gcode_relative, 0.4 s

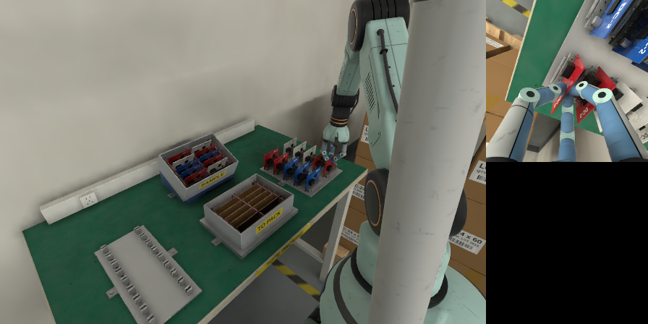R 302 -418 70, 0 -1 -100, 100 -2 0, 0, tips 0 -9 147, 6 4 146, -6 4 146. Base. Camera -73 442 627, 59 -59 -54, -71 -70 -1

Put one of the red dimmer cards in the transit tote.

G91 G1 X-0.1 Y0.0 Z8.7 A0.0 B0.0 C0.0 S29.9
M100 (thumb) 0.0 12.0 -9.9
M100 (index) -13.7 -7.2 -14.2
M100 (middle) 13.0 -7.9 -14.6
